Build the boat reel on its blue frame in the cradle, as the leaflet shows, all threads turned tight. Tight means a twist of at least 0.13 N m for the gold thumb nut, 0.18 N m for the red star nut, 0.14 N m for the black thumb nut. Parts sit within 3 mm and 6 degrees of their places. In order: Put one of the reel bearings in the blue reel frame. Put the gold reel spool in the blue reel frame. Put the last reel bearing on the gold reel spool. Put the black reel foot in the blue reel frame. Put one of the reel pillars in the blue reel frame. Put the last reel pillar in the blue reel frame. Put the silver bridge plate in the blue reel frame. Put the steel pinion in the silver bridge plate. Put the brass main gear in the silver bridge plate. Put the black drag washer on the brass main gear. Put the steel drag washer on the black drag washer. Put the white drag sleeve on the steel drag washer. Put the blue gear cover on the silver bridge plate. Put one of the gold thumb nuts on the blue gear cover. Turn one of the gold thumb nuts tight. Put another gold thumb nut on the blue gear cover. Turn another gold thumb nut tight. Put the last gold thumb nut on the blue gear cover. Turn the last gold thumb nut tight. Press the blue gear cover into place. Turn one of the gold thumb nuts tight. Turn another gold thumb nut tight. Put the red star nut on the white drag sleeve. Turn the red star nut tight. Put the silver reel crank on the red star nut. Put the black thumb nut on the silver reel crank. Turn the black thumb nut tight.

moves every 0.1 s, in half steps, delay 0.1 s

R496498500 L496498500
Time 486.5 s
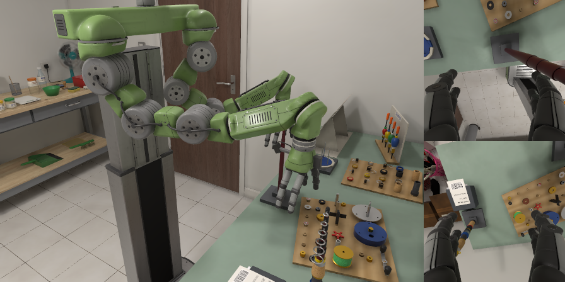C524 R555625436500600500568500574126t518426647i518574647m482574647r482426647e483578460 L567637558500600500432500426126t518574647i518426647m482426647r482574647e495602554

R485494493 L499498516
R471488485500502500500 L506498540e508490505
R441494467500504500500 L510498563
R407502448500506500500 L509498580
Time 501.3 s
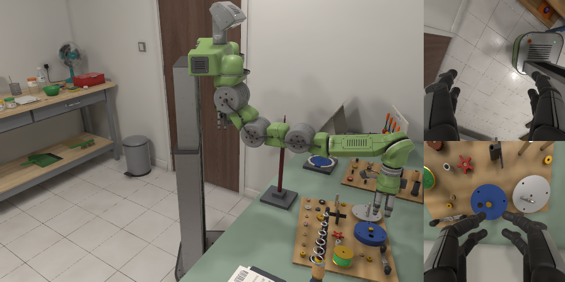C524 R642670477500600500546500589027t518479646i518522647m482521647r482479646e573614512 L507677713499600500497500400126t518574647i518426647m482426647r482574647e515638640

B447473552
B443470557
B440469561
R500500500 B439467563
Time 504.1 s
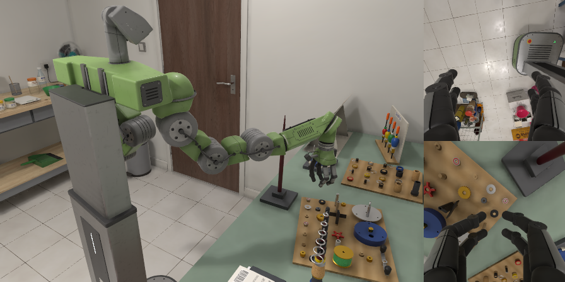C524 R605669524500600501466500594027t518479646i518522647m482521647r482479646e533614500 L340676585500600501571500430126t518574647i518426647m482426647r482574647e399638544

B498498503
R497496492500502500500 B497497503
B496497504
R498500495500500500500 B495496505
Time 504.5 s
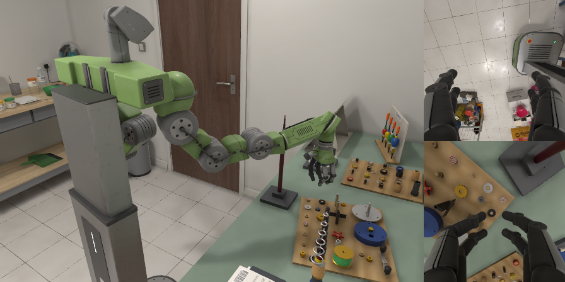C524 R605670527500600500465500594027t518479646i518522647m482521647r482479646e533614500 L339677585500600500572500430126t518574647i518426647m482426647r482574647e399638543

B495496506
B494495507
B494495507
B493494508
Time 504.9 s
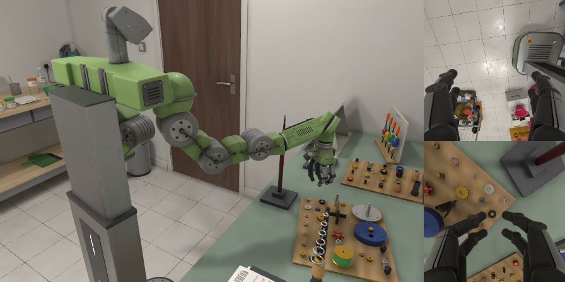C524 R604670526500600500464500593027t518479646i518522647m482521647r482479646e532614499 L337677580500600500573500432126t518574647i518426647m482426647r482574647e397638539

B493494508
B492494509
B492494509
B492493510
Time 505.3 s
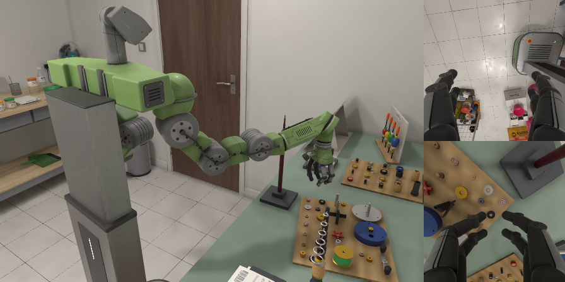C524 R603670527500600500461500592027t518479646i518522647m482521647r482479646e532614498 L335676574500600500575500434126t518574647i518426647m482426647r482574647e396638534

B492493510
B492493510
B492493510
B491492511
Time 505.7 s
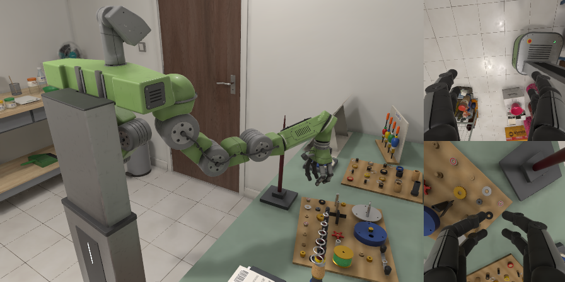C524 R602670528500600500459500591027t518479646i518522647m482521647r482479646e532614497 L333677568500600500576500435126t518574647i518426647m482426647r482574647e395638531

B491493511
B491493510
B492493509
B492493510
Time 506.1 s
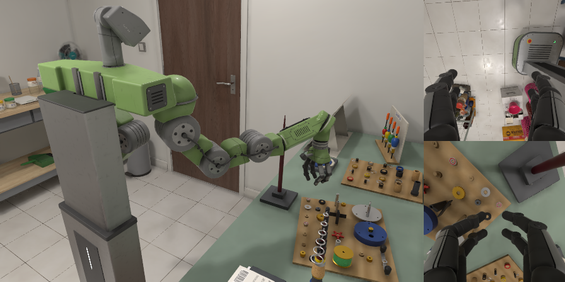C524 R601670529500600500456500590027t518479646i518522647m482521647r482479646e531614496 L330676561500600500578500438126t518574647i518426647m482426647r482574647e393638525

B492494510
B493494509
B493494508
B494494508
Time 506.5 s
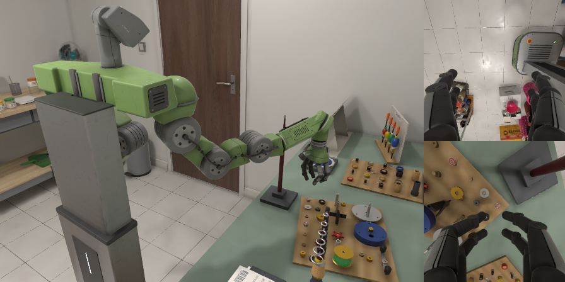C524 R599670529500600500454500589027t518479646i518522647m482521647r482479646e531614494 L328677554500600500580500440126t518574647i518426647m482426647r482574647e392638520

B494495507
B494495506
B495496506
B496497505
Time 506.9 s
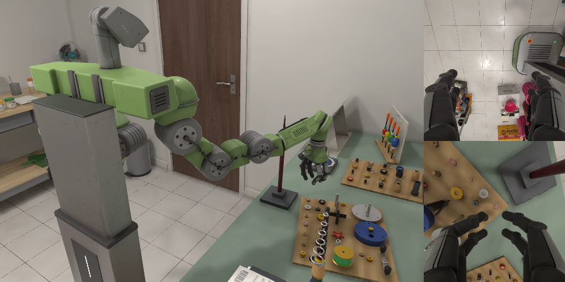C524 R599670530500600500452500588027t518479646i518522647m482521647r482479646e531614493 L327677549500600500581500442126t518574647i518426647m482426647r482574647e392638516

B497497504
R497498500 B497497503
B498498503
hold
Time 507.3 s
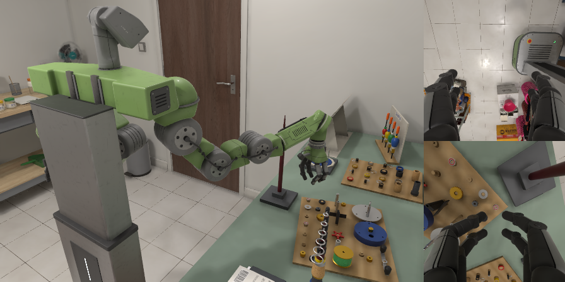C524 R598670530500600500451500587027t518479646i518522647m482521647r482479646e531614493 L326677546500600500582500443126t518574647i518426647m482426647r482574647e391638514

B499500501
hold
hold
hold
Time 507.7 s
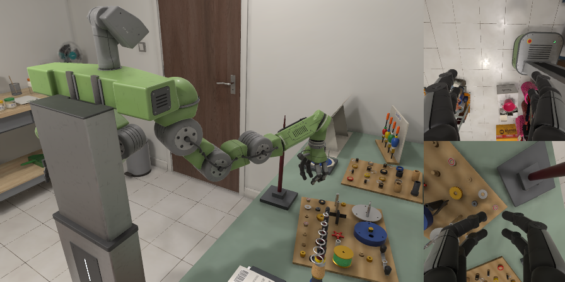C524 R598670530500600500451500587027t518479646i518522647m482521647r482479646e530614493 L326677545500600500582500443126t518574647i518426647m482426647r482574647e391638513

hold
hold
hold
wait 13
R499502502500490500500
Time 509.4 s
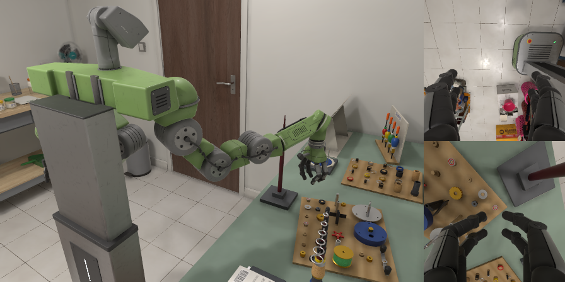C524 R598670530500600500451500587027t518479646i518522647m482521647r482479646e530614493 L326677545500600500582500443126t518574647i518426647m482426647r482574647e391638513

R501512506500480500500
R504538511500464500500
R508566513501454498500
R506580512501458498500
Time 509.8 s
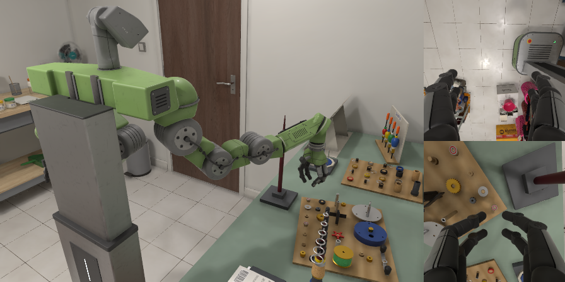C524 R598675532500600500435500576027t518479646i518522647m482521647r482479646e531615494 L326677545500600500582500443126t518574647i518426647m482426647r482574647e391638513

R504572508501470498500
R502542504
R498514499
hold
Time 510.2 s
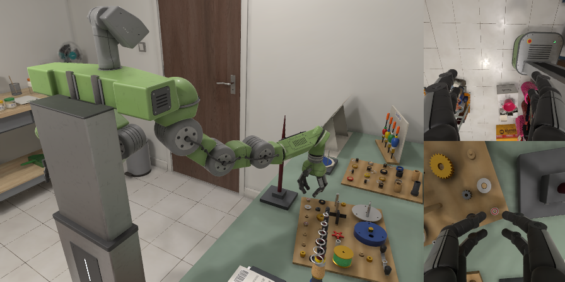C524 R600688534500600500423500564027t518479646i518522647m482521647r482479646e533620495 L326676545500600500582500443126t518574647i518426647m482426647r482574647e391638513

R496498499500500500500
hold
hold
R499508502
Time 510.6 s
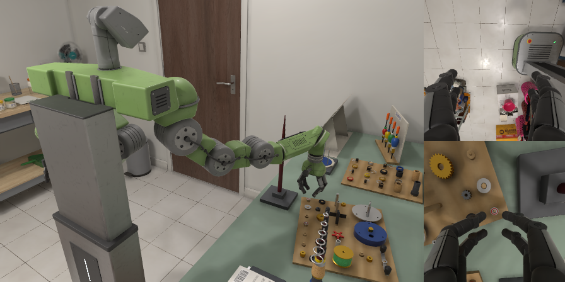C524 R599688534500600500423500564027t518479646i518522647m482521647r482479646e533620495 L326677545500600500582500443126t518574647i518426647m482426647r482574647e391638513

R500516503
R500526503
R499528502
R497526500
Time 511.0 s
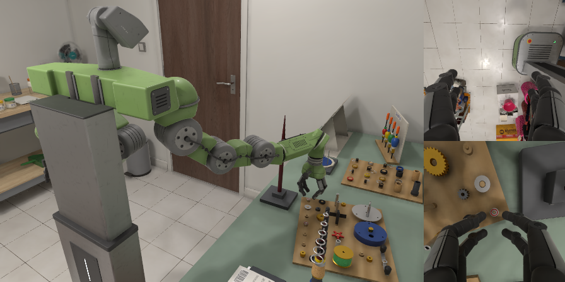C524 R600693534500600500423500564027t518479646i518522647m482521647r482479646e534620496 L326677545500600500582500443126t518574647i518426647m482426647r482574647e391638513

R498516499t500502500i500497500m500497500r500502500
R498508499t500504500i500495500m500495500r500504500
hold
Rt500504500i500495500m500495500r500504500
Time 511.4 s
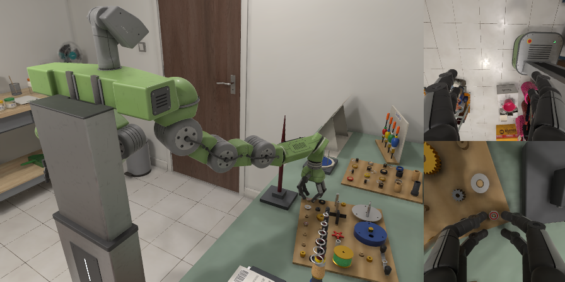C524 R600695534500600500423500564020t518482646i518518647m482518647r482481646e534620496 L326677545500600500582500443126t518574647i518426647m482426647r482574647e391638513

Rt500504500i500495500m500495500r500504500
Rt500504500i500495500m500495500r500504500
Rt500504500i500495500m500495500r500504500
Rt500499500i500500499m500495500r500504500
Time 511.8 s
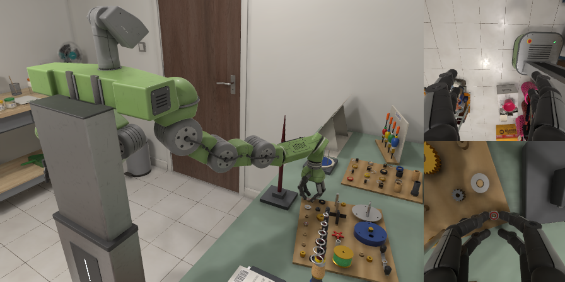C524 R600695534500600500423500564014t518485647i518515647m482513647r482485646e534620496 L326677545500600500582500443126t518574647i518426647m482426647r482574647e391638513

Ri500500499m500495500r500504500
Rm500495500r500504500
Rm500495500r500504500
Rm500496500r500504500
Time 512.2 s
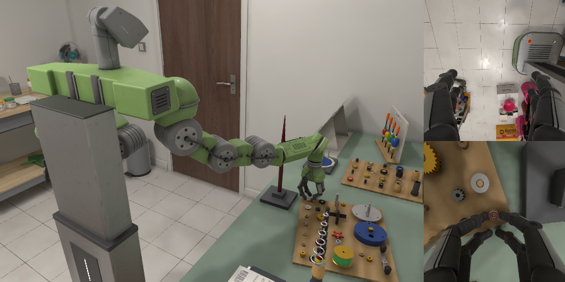C524 R600695534500600500423500564016t518483647i518515647m482507647r482490646e534620496 L326677545500600500582500443126t518574647i518426647m482426647r482574647e391638513

Rr500504500
Rr500505500
Rt500502499i500498499m500497498r500502499
Rt500505498i500493498m500491496r500506497
Rt500508497i500489496m500488494r500510495
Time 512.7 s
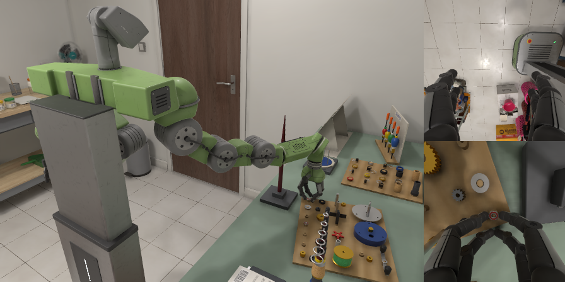C524 R600695534500600500423500564015t518484647i518515646m482506647r482492647e534620496 L326677545500600500582500443126t518574647i518426647m482426647r482574647e391638513

Rt500507498
hold
Rr500509496
hold
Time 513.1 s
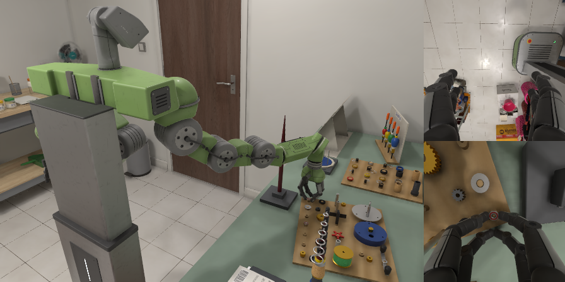C524 R600695534500600500423500564012t518485646i518513646m482504646r482493646e534620496 L326677545500600500582500443126t518574647i518426647m482426647r482574647e391638513

E502500
E518500
E546500
E574500
E587500
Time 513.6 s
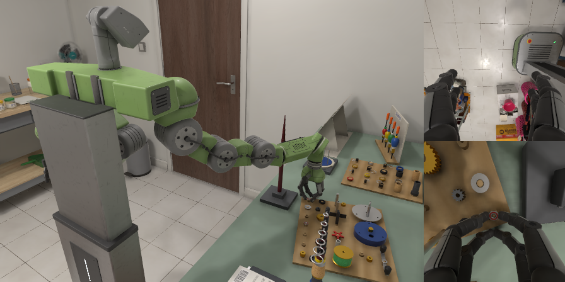C524 R600695534500600500423500564012t518485646i518513646m482504646r482493646e534620496 L326677545500600500582500443126t518574647i518426647m482426647r482574647e391638513

E577500
hold
hold
Rm500491495r500508496
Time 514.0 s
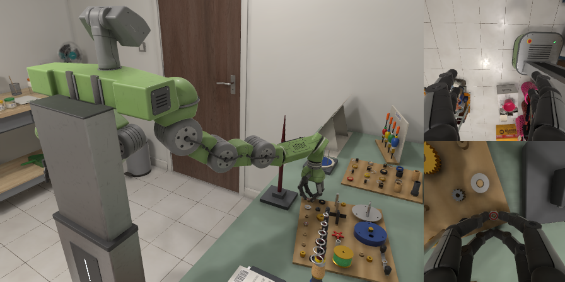C524 R600695534500600500423500564012t518485646i518513646m482504646r482493646e534620496 L326677545500600500582500443126t518574647i518426647m482426647r482574647e391638513

hold
Ri500491497
hold
Rm500492496r500507496
R497492499r500508496
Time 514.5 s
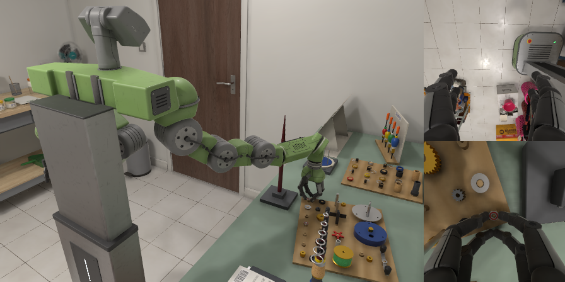C524 R600695534500600500423500564012t518485646i518514646m482504646r482493646e534620496 L326677545500600500582500443126t518574647i518426647m482426647r482574647e391638513

R497480499m500491496
R496466493
R491456475500504500500
R482454448500508500500r500509497
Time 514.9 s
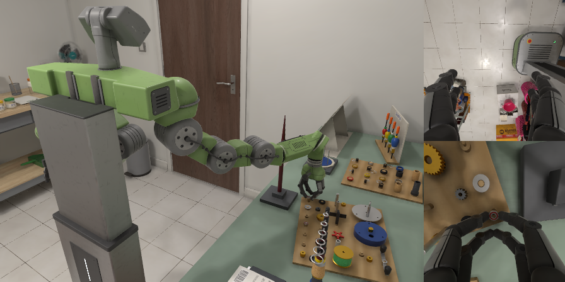C524 R600692534500600500423500564012t518485646i518514646m482504646r482492645e533620496 L326677545500600500582500443126t518574647i518426647m482426647r482574647e391638513

R466462409500516500500
R456470373500524500500
R448476352499528503500
R445478343499528503500e436538419
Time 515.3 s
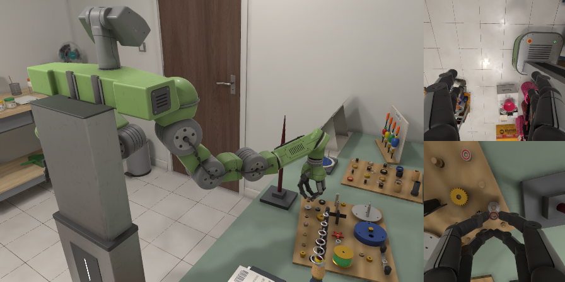C524 R594684517501600501430500572012t518485646i518514646m482504646r482493646e524628484 L326677545500600500582500443126t518574647i518426647m482426647r482574647e391638513

R444480341499528503500e436530424 Le500502500
R445480343499530503500
R447478342499530503500
R445480343497530502500
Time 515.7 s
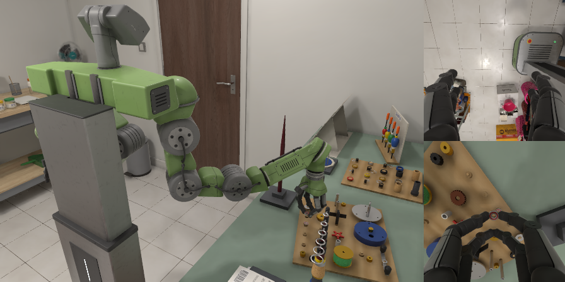C524 R582679481501600501449499586012t518485646i518514646m482504646r482493646e507635464 L326677545500600500582500443126t518574647i518426647m482426647r482574647e391639513

R445478343497530502500
R446480344499530503500
R449482350499528503500
R454486367498524501500
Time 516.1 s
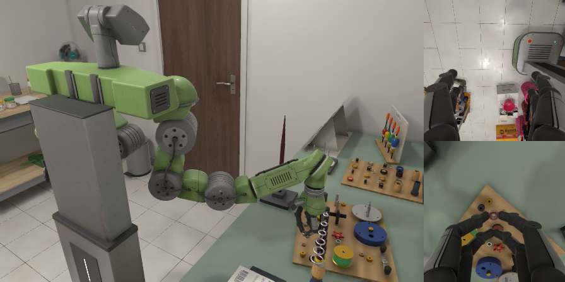C524 R572674449501600501467499595012t518485646i518514646m482504646r482493646e497634455 L326677545500600500582500443126t518574647i518426647m482426647r482574647e391639513

R466498404498518501500
R479508443499512503500
R492508474
R498502492
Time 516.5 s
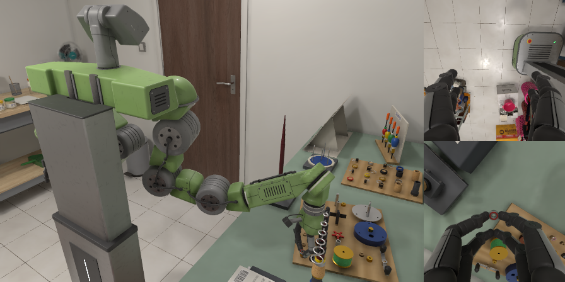C524 R566674431500600501479499598012t518485646i518514646m482504646r482493646e495634451 L326677545500600500582500443126t518574647i518426647m482426647r482574647e391639513

R499500498497500499500
hold
hold
B501501500
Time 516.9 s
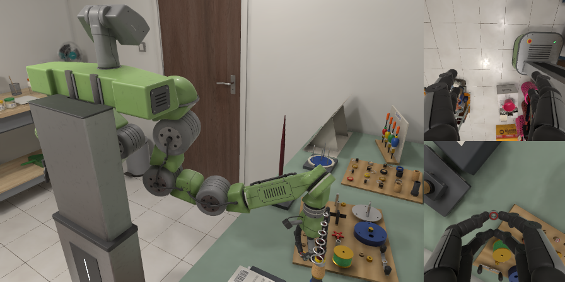C524 R566674431500600500479500598012t518485646i518514646m482504646r482493646e495634451 L326677545500600500582500443126t518574647i518426647m482426647r482574647e391639513

B504504500
B509511500
R498498504 B515518500
B520525501
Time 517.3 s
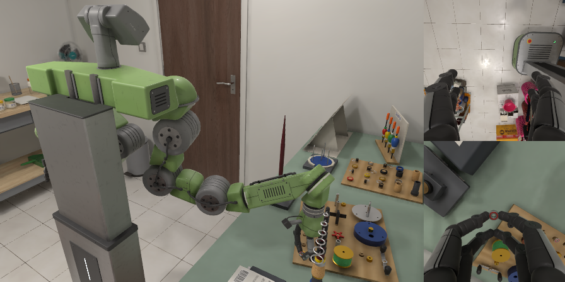C524 R565675432500600500479500598012t518485646i518514646m482504646r482493646e494634454 L325676546500600500582500443126t518574647i518426647m482426647r482574647e390639516

B526532501
B531538501
B535542500
B538546501
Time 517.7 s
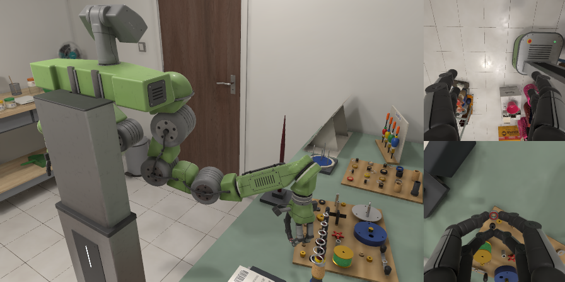C524 R560674452501600500478500598012t518485646i518514646m482504646r482493646e488634475 L319677565500600500582500443126t518574647i518426647m482426647r482574647e384639537

B541550501
B544554501
B546555501
B547556501
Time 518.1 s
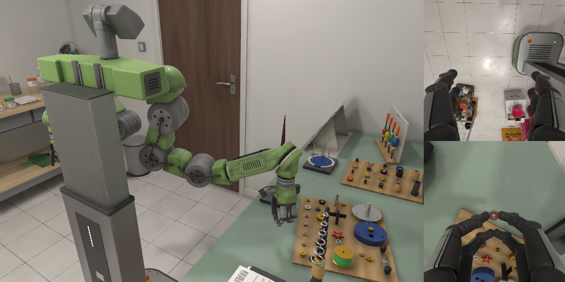C524 R554675475500600500478500598012t518485646i518514646m482504646r482493646e482634495 L313676587500600500582500443126t518574647i518426647m482426647r482574647e378639557

B546556501
B546556501
B545554501
B543552501
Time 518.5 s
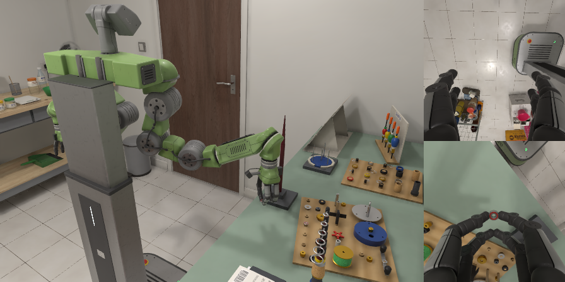C524 R544674509500600500478500598012t518485646i518514646m482504646r482493646e472634532 L303677621500600500583500444126t518574647i518426647m482426647r482574647e368639593

B539549501
B536544501
B532539501
B528533501
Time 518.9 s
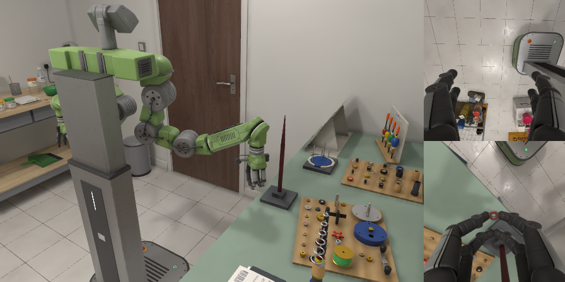C524 R537674534501600500478501597012t518485646i518514646m482504646r482493646e465634555 L296677645500600500583500444126t518574647i518426647m482426647r482574647e361639616

B522527501
B517521500
B512515500
hold
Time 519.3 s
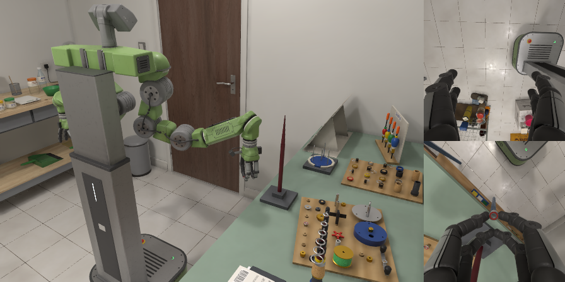C524 R533674547501600500477501597012t518485646i518514646m482504646r482493646e462634567 L292677658500600500583500444126t518574647i518426647m482426647r482574647e357639628

B504500500
B510497500
B521494500
B531491499
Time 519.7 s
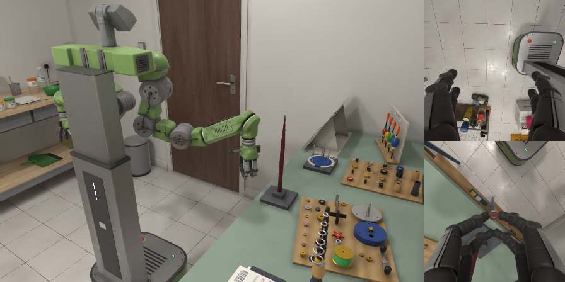C524 R534674549501600500477500597012t518485646i518514646m482504646r482493646e465634570 L293676660500600500583500444126t518574647i518426647m482426647r482574647e360639631

B540488499
B548487499
B554485499
B558483498
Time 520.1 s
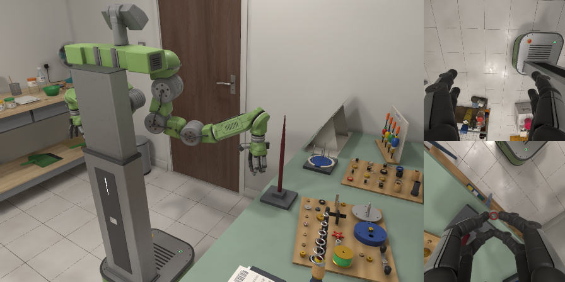C524 R546674559501600500478500597012t518485646i518514646m482504646r482493646e475634579 L305677671500600500583500444126t518574647i518426647m482426647r482574647e371639640

B561482498
B563482499
B564482499
B562482499
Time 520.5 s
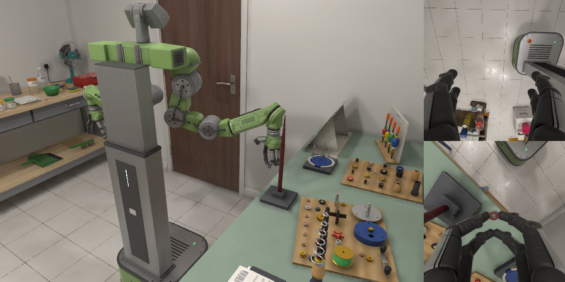C524 R566674575501600500478500598012t518485646i518514646m482504646r482493646e495634595 L326676687500600500583500444126t518574647i518426647m482426647r482574647e391639657

B558483498
B554485498
B547487499
B540489499
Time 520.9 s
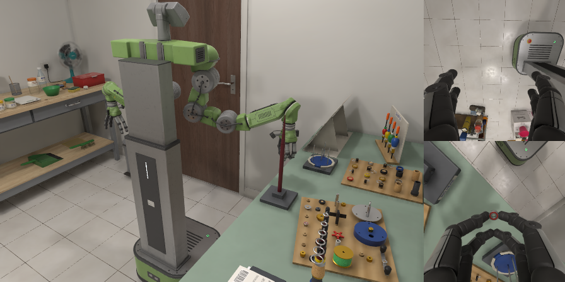C524 R586675591500600500479500598012t518485646i518514646m482504646r482493646e515634611 L346676705500600500582500443126t518574647i518426647m482426647r482574647e411639673

B531491499
B522493499
B512496500
hold
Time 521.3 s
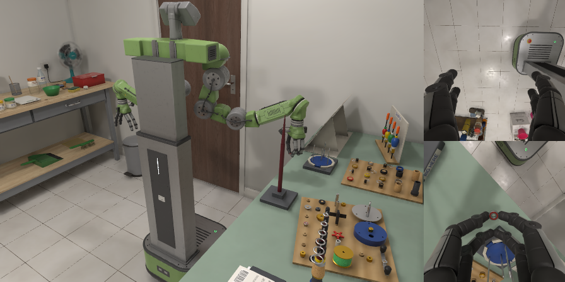C524 R597675600500600500479500598012t518485646i518514646m482504646r482493646e526634620 L358676714500600500582500443126t518574647i518426647m482426647r482574647e422639682

hold
hold
hold
hold
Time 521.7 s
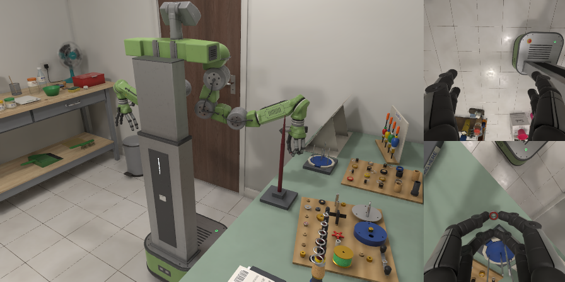C524 R597674600501600500479500598012t518485646i518514646m482504646r482493646e527634621 L358677714500600500582500443126t518574647i518426647m482426647r482574647e423639683

hold
hold
hold
hold
